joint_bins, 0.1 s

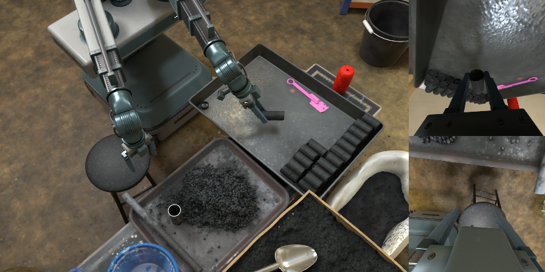R joints 22 56 56 0 -90 -22, 523 -364 481, 0 0 -100, 0 -100 0, 80. L joints -20 79 96 -28 -70 71, 700 40 520, 46 29 -84, -68 72 -13, 33. Torso joints 231. Camera 1102 -563 1590, -39 32 -86, 68 73 -4

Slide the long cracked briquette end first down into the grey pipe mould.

128 128 128 128 128 128 255 128 123 123 130 142 132 96 128
